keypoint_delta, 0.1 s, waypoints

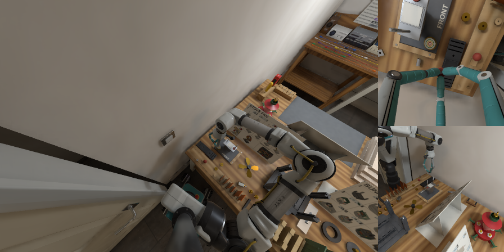R 183 858 322, 0 100 0, -86 0 -50, 7, tips 0 -9 199, 9 5 199, -9 5 199. Base. Camera 1024, 0 88 47, 100 0 0

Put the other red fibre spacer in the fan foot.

R593454521496499494505499506t500503499i494497498m506497498 B500500500
